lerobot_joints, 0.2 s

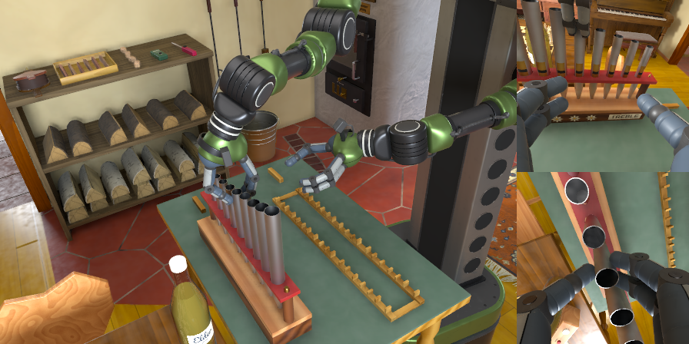R joints -39 43 56 -24 -74 -135, 620 168 235, -10 1 -99, -99 9 10, 13, tips 0 -15 145, 12 15 146, -12 15 146. L joints -5 -32 114 83 -39 14, 462 127 215, 96 -5 -28, -4 -100 6, 70, tips 0 44 146, 12 -43 147, -12 -43 147. Torso joints 629. Base. Camera 781 863 767, -24 -79 -56, -93 35 -8
{"right_j1.pos": -38.6, "right_j2.pos": 43.3, "right_j3.pos": 55.8, "right_j4.pos": -23.8, "right_j5.pos": -74.3, "right_j6.pos": -135.0, "right_grip.pos": 10, "right_thumb_x.pos": 0.0, "right_thumb_y.pos": -15.2, "right_thumb_z.pos": 144.9, "right_index_x.pos": 11.5, "right_index_y.pos": 15.2, "right_index_z.pos": 146.2, "right_middle_x.pos": -11.5, "right_middle_y.pos": 14.6, "right_middle_z.pos": 146.5, "left_j1.pos": -4.5, "left_j2.pos": -31.6, "left_j3.pos": 114.2, "left_j4.pos": 82.8, "left_j5.pos": -38.8, "left_j6.pos": 14.0, "left_grip.pos": 55, "left_thumb_x.pos": 0.0, "left_thumb_y.pos": 44.1, "left_thumb_z.pos": 145.7, "left_index_x.pos": 11.5, "left_index_y.pos": -43.2, "left_index_z.pos": 146.6, "left_middle_x.pos": -11.5, "left_middle_y.pos": -42.7, "left_middle_z.pos": 146.5, "t1.pos": 628.8, "forward.pos": 0.0, "left.pos": 0.0, "turn_left.pos": 0.0}

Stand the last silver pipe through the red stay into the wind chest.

{"right_j1.pos": -38.6, "right_j2.pos": 43.2, "right_j3.pos": 55.7, "right_j4.pos": -23.8, "right_j5.pos": -74.2, "right_j6.pos": -135.0, "right_grip.pos": 14, "right_thumb_x.pos": 0.0, "right_thumb_y.pos": -18.2, "right_thumb_z.pos": 144.9, "right_index_x.pos": 11.5, "right_index_y.pos": 18.1, "right_index_z.pos": 146.2, "right_middle_x.pos": -11.5, "right_middle_y.pos": 17.6, "right_middle_z.pos": 146.5, "left_j1.pos": -4.5, "left_j2.pos": -31.6, "left_j3.pos": 114.2, "left_j4.pos": 82.8, "left_j5.pos": -38.8, "left_j6.pos": 14.1, "left_grip.pos": 56, "left_thumb_x.pos": 0.0, "left_thumb_y.pos": 44.0, "left_thumb_z.pos": 145.5, "left_index_x.pos": 11.5, "left_index_y.pos": -43.6, "left_index_z.pos": 146.6, "left_middle_x.pos": -11.5, "left_middle_y.pos": -42.9, "left_middle_z.pos": 146.5, "t1.pos": 628.7, "forward.pos": 0.1, "left.pos": -0.1, "turn_left.pos": 0.0}
